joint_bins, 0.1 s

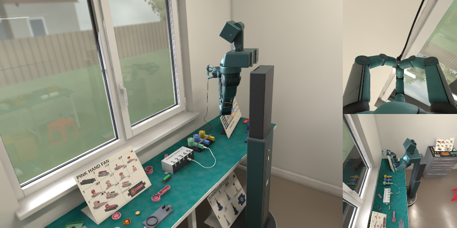R joints 55 28 140 -5 -83 -86, 429 -377 1347, 93 -35 -4, 36 93 9, 5, tips 0 -17 137, 7 4 134, -7 4 133. Torso joints 764. Base. Camera -493 1473 1803, 55 -75 -37, -83 -55 -10

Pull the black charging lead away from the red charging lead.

134 142 127 148 120 124 0 128 128 128 128 128 128 128 128 128 128 128 128 128
